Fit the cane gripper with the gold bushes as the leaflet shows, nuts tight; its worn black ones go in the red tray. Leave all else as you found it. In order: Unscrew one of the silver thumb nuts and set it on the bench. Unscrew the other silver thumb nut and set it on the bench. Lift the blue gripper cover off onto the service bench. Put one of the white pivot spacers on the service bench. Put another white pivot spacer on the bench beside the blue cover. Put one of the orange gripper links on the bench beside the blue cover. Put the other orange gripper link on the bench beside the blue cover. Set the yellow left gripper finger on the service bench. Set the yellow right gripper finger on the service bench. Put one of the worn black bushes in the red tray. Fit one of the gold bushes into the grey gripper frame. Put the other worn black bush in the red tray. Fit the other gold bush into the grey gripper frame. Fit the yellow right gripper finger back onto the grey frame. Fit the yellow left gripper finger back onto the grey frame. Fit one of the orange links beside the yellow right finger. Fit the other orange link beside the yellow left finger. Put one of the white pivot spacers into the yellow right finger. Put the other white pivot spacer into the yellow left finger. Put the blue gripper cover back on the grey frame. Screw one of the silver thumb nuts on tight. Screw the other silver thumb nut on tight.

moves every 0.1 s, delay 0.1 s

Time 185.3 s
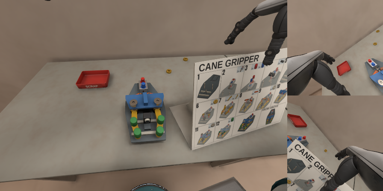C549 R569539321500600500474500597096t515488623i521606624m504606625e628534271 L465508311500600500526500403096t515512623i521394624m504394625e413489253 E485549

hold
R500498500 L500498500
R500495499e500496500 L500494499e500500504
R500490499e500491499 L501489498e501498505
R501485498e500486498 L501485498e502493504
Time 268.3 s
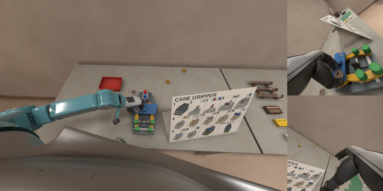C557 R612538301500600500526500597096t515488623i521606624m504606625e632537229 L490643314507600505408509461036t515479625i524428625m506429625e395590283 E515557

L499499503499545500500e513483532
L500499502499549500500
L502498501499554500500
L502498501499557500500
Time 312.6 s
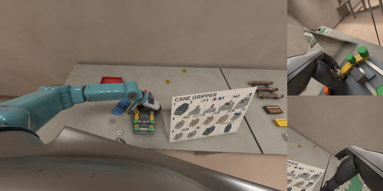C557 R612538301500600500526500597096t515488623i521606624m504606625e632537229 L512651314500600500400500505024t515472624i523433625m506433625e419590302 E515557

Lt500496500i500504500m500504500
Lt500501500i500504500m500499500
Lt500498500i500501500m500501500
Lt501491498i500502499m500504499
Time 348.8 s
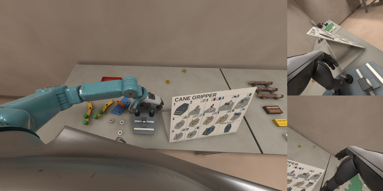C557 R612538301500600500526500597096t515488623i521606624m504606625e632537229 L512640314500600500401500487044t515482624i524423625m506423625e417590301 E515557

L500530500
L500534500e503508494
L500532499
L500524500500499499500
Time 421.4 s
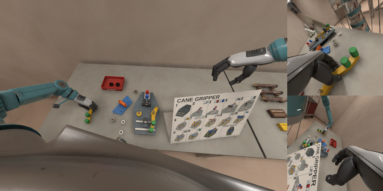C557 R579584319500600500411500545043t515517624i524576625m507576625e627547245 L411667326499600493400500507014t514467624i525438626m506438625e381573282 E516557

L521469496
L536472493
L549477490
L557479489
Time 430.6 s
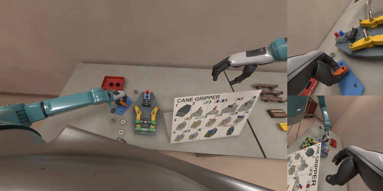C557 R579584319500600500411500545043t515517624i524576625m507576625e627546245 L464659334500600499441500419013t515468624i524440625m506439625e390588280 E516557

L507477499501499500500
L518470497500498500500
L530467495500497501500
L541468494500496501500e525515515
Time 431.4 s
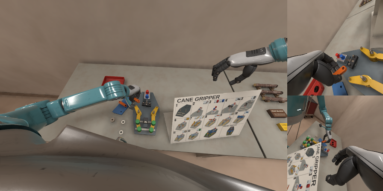C557 R579584319500600500411500545043t515517624i524576625m507576625e627546245 L490640330500600500449500414012t515468624i524441625m507440625e404596287 E516557

L554500491500495500500
L547507492500495500500
L535513494500496500500
L520516496e519505498
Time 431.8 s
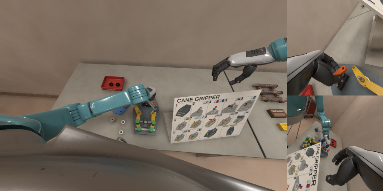C557 R579584319500600500411500545043t515517624i524576625m507576625e627546245 L511641327500600499456499410012t515468624i524441625m507440625e427605289 E516557

L509514498
L503511499
L501507500
L500503500
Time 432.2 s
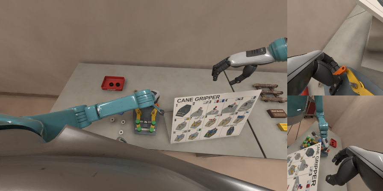C557 R579584319500600500411500545043t515517624i524576625m507576625e627546245 L515646326500600500456499410012t515468624i524441625m507440625e433606288 E516557

hold
hold
L500502500500497500500
L500505500500495500500
L500507499
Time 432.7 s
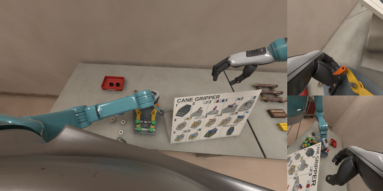C557 R579584319500600500411500545043t515517624i524576625m507576625e627546245 L515647326500600500457500410012t515468624i524441625m507440625e433607287 E516557

L500508500
L500510500
L500510499
Lt502488497m499506497
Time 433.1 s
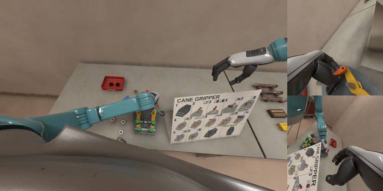C557 R579584319500600500411500545043t515517624i524576625m507576625e627546245 L515650326500600500460500408012t515467624i524441625m507440625e434607286 E516557

L500502499
hold
hold
L500500500
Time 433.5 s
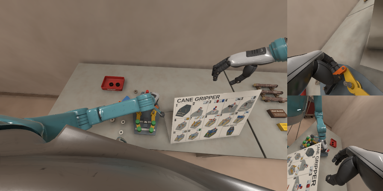C557 R579584319500600500411500545043t515517624i524576625m507576625e627546245 L515652326500600500460500408012t515467624i524441625m506440625e434608285 E516557

L500500500500499500500t501494499i499504499m500503499
Lt500500499i500501500m500501500
Lt500501500i500499500m500499500
L500500500500499500500t500501500i500498500m500498500
L499494500t500502500i500498500m500498500
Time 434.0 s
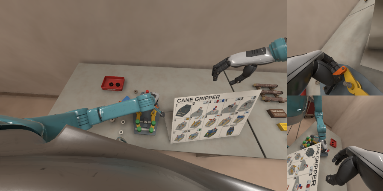C557 R579584319500600500411500545043t515517624i524576625m507576625e627546245 L515652326500600500461500408015t515469624i524440626m506439625e434608285 E516557

L499484500500501500500t500502500i500497500m500497500
L491477502500502500500t500505500i500493500m500495500
L478474504500503500500i500494500
L462480506500504500500e460488507
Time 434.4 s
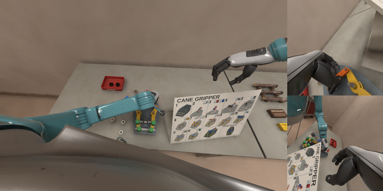C557 R579584319500600500411500545043t515517624i524576625m507576625e627546245 L514646326500600500460500408021t515472624i524436626m506435625e433607286 E516557

L448491508500506500500e445482502
L440503510500506500500e438478495
L438511510500506500500e438473490
L441517509500506500500
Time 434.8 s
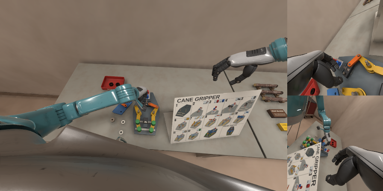C557 R579584319500600500411500545043t515517624i524576625m507576625e627546245 L494641329500600500454500411027t515474624i524432626m506432626e412600287 E516557

L445521509500506500500
L454521508500505500500
L466517506500504500500
L478511504
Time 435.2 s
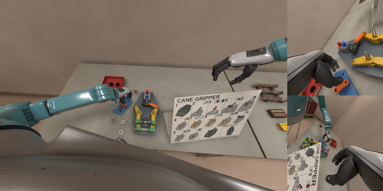C557 R579584319500600500411500545043t515517624i524576625m507576625e627546245 L473648333500600500447500415028t515474624i524432626m506432626e392588282 E516557

L487507502500501500500
L494504501
L497502500
hold
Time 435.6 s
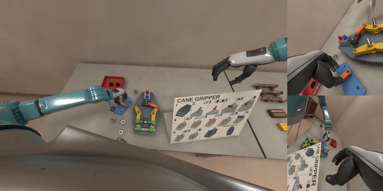C557 R579584319500600500411500545043t515517624i524576625m507576625e627546245 L464653334500600500444501417028t515474624i524432626m506432626e388585280 E516557

hold
hold
L501508500
L501515500
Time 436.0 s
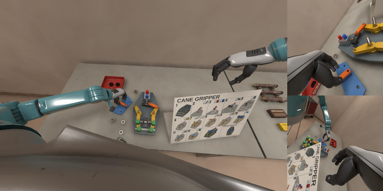C557 R579584319500600500411500545043t515517624i524576625m507576625e627546245 L464653334500600500444500417028t515474624i524432626m506432626e388585280 E516557

L501518500
L500516500
L500512500
L500508500
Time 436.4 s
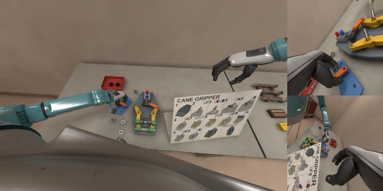C557 R579584319500600500411500545043t515517624i524576625m507576625e627546245 L464660334500600500444500417028t515474624i524432626m506432626e390588279 E516557

L500504500
hold
hold
Lt500497500i500504500m500503500
Lt500494500i500506500m500505500
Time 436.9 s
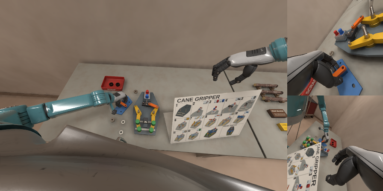C557 R579584319500600500411500545043t515517624i524576625m507576625e627546245 L464662334500600500444500417027t515474624i524432626m506432626e391589279 E516557

Li500507500m500505500
Lt500495500i500507500m500506500
Lt500496500i500507500m500506500
Lt500501500i500503500m500506500
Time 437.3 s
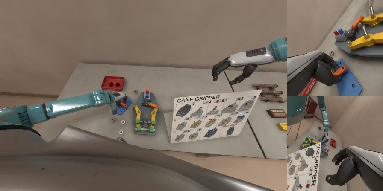C557 R579584319500600500411500545043t515517624i524576625m507576625e627546245 L464662334500600500444500417015t515469625i524439626m506438626e391589279 E516557

Lt501496499i499503499m500501499
Lt501490497i499504498m500502498
Lt502485495i499506497m500504497
Li499507497m500505497
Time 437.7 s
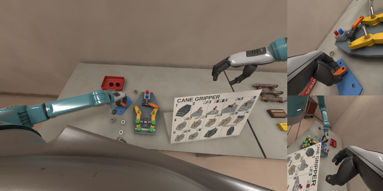C557 R579584319500600500411500545043t515517624i524576625m507576625e627546245 L464662334500600500444500417013t515468624i524441626m506440625e391589279 E516557

L500499500m500506497
L501491500500499500500i499508498
L503481500500497500500t501487497
L510472498500491500500
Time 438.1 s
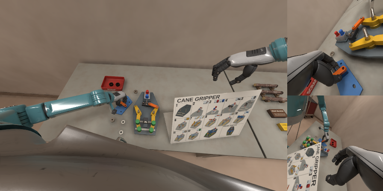C557 R579584319500600500411500545043t515517624i524576625m507576625e627546245 L464659334500600500445500416012t515468624i524441626m507440625e391589279 E516557

L518467496499484500500
L526465494499477501500e525521504
L531467494500471501500e540531506
L536478493501466500500e557538504
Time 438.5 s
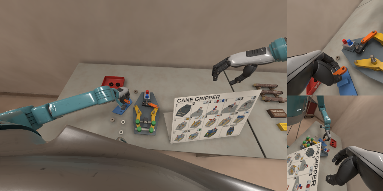C557 R579584319500600500411500545043t515517624i524576625m507576625e627546245 L471647332500600499464499407012t515468624i525441626m507440625e395593280 E516557

L539490492500464500500
L538496492500465501500
L534501492500469501500
L524507494500478501500
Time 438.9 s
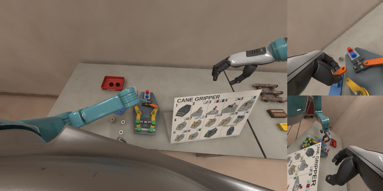C557 R579584319500600500411500545043t515517624i524576625m507576625e627546245 L488641329500600500519500402012t515468624i525441626m507440625e421608280 E516557

L514512497500487501500
L506512499
L503509499501499500500t503486496m499506498
L501505500
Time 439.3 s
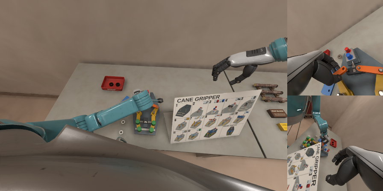C557 R579584319500600500411500545043t515517624i524576625m507576625e627546245 L493645328500600500535500406012t515468624i525441626m507440625e435611278 E516557

L500502500500500500500
hold
hold
L500500500500495500500
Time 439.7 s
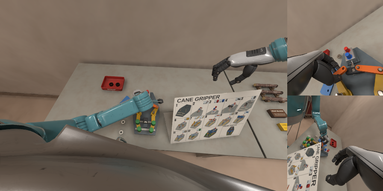C557 R579584319500600500411500545043t515517624i524576625m507576625e627546245 L493646328500600500535500406012t515468624i525441626m506440625e435611278 E516557

L500501500500492500500
L500504500500493500500
L499506500
L499508500
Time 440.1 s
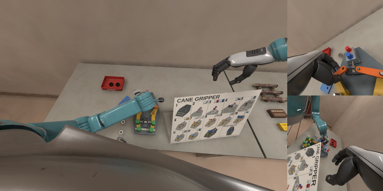C557 R579584319500600500411500545043t515517624i524576625m507576625e627546245 L493647328500600500543500410012t515468624i525441626m506440625e437612277 E516557

L500509500
L500509500
L500509500
L500505500
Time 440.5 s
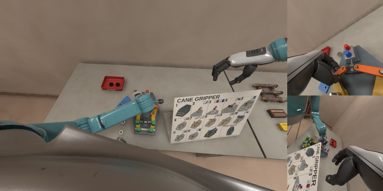C557 R579584319500600500411500545043t515517624i524576625m507576625e627546245 L493651328500600500543500410012t515468624i525441626m506440625e437612276 E516557

hold
hold
Lt501493498i499504499m500503499
L500500500500499500500t500501500i500501500m500501500
Li500499500m500499500e499499503
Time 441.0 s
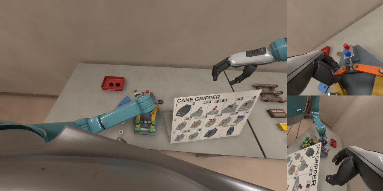C557 R579584319500600500411500545043t515517624i524576625m507576625e627546245 L493652328500600500543500410012t515468624i525441626m506440625e437612275 E516557

L500498500t500501500i500498500m500498500
L500490499t500501500i500497500m500497500
L498481498500502500500t500503500i500497500m500497500
L493475494500507500500t500506500i500492500m500494500
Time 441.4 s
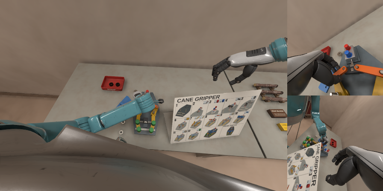C557 R579584319500600500411500545043t515517624i524576625m507576625e627546245 L493649327500600500544500410018t515470625i525438626m506437626e437612276 E516557

L486475488500513500500t500504500
L476485478500520500500i499496500
L469498472500527500500e436487489
L467515469499529500500i499500500e429479485
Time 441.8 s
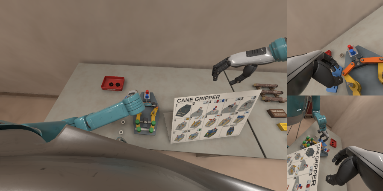C557 R579584319500600500411500545043t515517624i524576625m507576625e627546245 L485641321500600501522501402028t515474625i524432626m506432626e426611276 E516557

L469528471499527500500i500500499e434473483
L472534473499525500500e444471484
L475532476500522500500e455471489
L480525482500516499500e469477493
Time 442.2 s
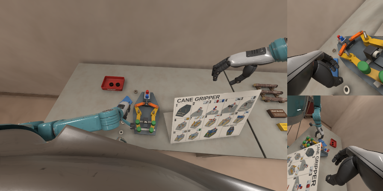C557 R579584319500600500411500545043t515517624i524576625m507576625e627546245 L473652309499600500483500401028t515475625i524432625m506431626e399601269 E516557

L486518488499511499500
L492511493499507500500
L496506496500504500500
L498503498
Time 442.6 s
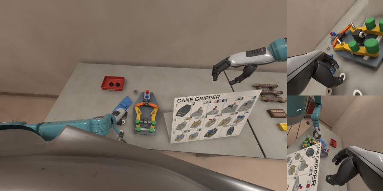C557 R579584319500600500411500545043t515517624i524576625m507576625e627546245 L468659304500600500468500405028t515475625i524432625m506431626e390593267 E516557

hold
hold
hold
L499508501t500505499i500495500m500496499
L499515502
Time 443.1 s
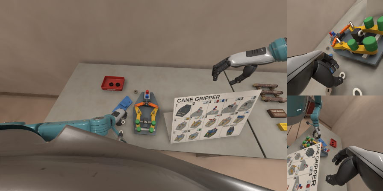C557 R579584319500600500411500545043t515517624i524576625m507576625e627546245 L467659304500600500468500405028t515475625i524432625m506431626e389593267 E516557

L499518501t500504500
L499516501i500499500
L500512500
L500508500
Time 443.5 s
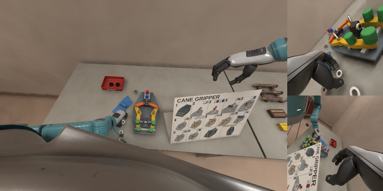C557 R579584319500600500411500545043t515517624i524576625m507576625e627546245 L467666304500600500468500405037t515480624i524427625m506428625e390595266 E516557

L500504500
hold
hold
Lt501494500i500505500m500504500
hold
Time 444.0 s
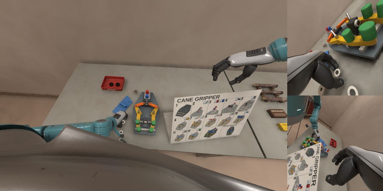C557 R579584319500600500411500545043t515517624i524576625m507576625e627546245 L467668304500600500468500405037t514480624i524427625m506427625e391595265 E516557

Li500505500m500504500
Lt500495500i500505500m500504500
Lt500496500i500505500m500504500
Lt500495500i500505500m500504500
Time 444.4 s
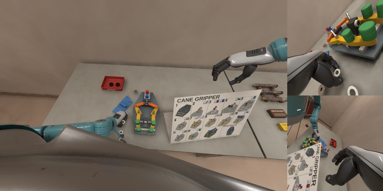C557 R579584319500600500411500545043t515517624i524576625m507576625e627546245 L467668304500600500468500405027t515474624i524432625m506432625e391595265 E516557

Lt500495500i500505500m500504500
Lt500498500i500505500m500504500
Lt500500499i499500500m500504501
Lm500504500
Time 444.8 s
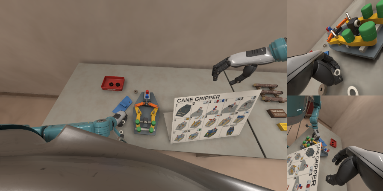C557 R579584319500600500411500545043t515517624i524576625m507576625e627546245 L467668304500600500468500405019t515471625i525438626m506437625e391595265 E516557

Lt500492498i499504499m500501499
Lt501486497i499507498m500502498
hold
Li499507498m500504498
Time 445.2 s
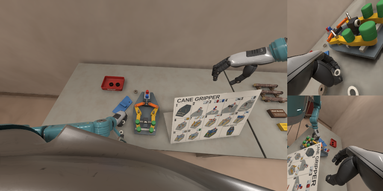C557 R579584319500600500411500545043t515517624i524576625m507576625e627546245 L467668304500600500468500405018t515471624i524438626m506438625e391595265 E516557

L500495500
L500487500500501500500
L504475501500504500500
L511463502500508500500
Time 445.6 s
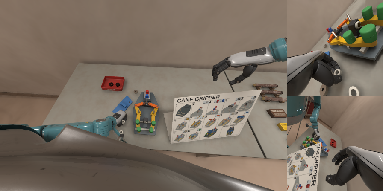C557 R579584319500600500411500545043t515517624i524576625m507576625e627546245 L467666304500600500467500406017t515469624i524438626m506438625e390594266 E516557

L519456504500514500500
L525455505500520500500i499508498e502489529
L529457506500524500500t502487497m500505498
L531460506499525500500t502486496i498509497
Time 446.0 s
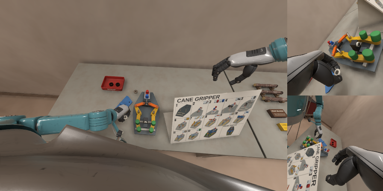C557 R579584319500600500411500545043t515517624i524576625m507576625e627546245 L474649306500600500450500414016t515469624i524438626m506438625e389590274 E516557

L536469506499528500500t502485496m500506498
L540483507500532500500
L543493508500534500500
L544498509500535499500
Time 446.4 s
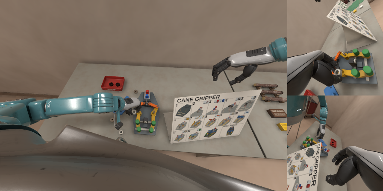C557 R579584319500600500411500545043t515517624i524576625m507576625e627546245 L489636308499600500419500441016t515469624i524438626m507438625e396588288 E516557

L543502509499534499500
L540506508499531499500
L533509506500526500500
L523509504500518500500
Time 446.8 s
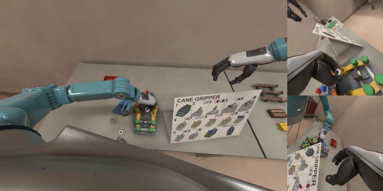C557 R579584319500600500411500545043t515517624i524576625m507576625e627546245 L505636311500600500402499481016t515469624i524438626m507439625e411587301 E516557

L514508502500511499500
L508506501500507499500
L504503501
L502501501500501500500
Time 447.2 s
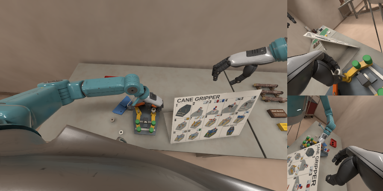C557 R579584319500600500411500545043t515517624i524576625m507576625e627546245 L514640313500600500400500506016t515469624i524438626m507439625e419587305 E516557

hold
Lt503485496
hold
hold
